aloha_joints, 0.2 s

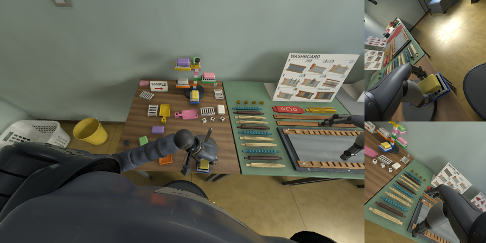R joints 43 102 -45 123 89 -48 13, 429 -401 1100, 0 0 -100, 97 25 0, 96, tips 15 -12 123, 21 106 124, 4 106 125, -13 107 122, -28 104 102. L joints 10 20 -51 123 33 -78 -19, 300 -30 868, 2 2 -100, -18 98 1, 40, tips 15 -20 124, 24 -76 125, 7 -76 125, -10 -43 56, -22 -41 51. Torso joints 770. Base. Head 18 57. Camera 116 21 1468, 51 17 -84, 31 -95 0
[0.179, 0.343, -0.892, 2.155, 0.571, -1.365, -0.331, 0.42, 0.015, -0.020, 0.124, 0.024, -0.076, 0.125, 0.007, -0.076, 0.125, -0.010, -0.043, 0.056, -0.022, -0.041, 0.051, 0.756, 1.788, -0.780, 2.149, 1.562, -0.837, 0.224, 1.00, 0.015, -0.012, 0.123, 0.021, 0.106, 0.124, 0.004, 0.106, 0.125, -0.013, 0.107, 0.122, -0.028, 0.104, 0.102, 0.770, 0.000, 0.000, 0.000, 0.314, 1.001]

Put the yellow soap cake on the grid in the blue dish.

[0.175, 0.344, -0.896, 2.144, 0.567, -1.352, -0.337, 0.27, 0.017, -0.042, 0.119, 0.023, -0.063, 0.123, 0.006, -0.065, 0.122, -0.010, -0.042, 0.056, -0.021, -0.040, 0.052, 0.756, 1.789, -0.780, 2.149, 1.562, -0.836, 0.223, 1.00, 0.015, -0.012, 0.123, 0.021, 0.106, 0.124, 0.004, 0.106, 0.125, -0.013, 0.107, 0.122, -0.028, 0.104, 0.102, 0.770, 0.000, 0.000, 0.000, 0.314, 1.001]
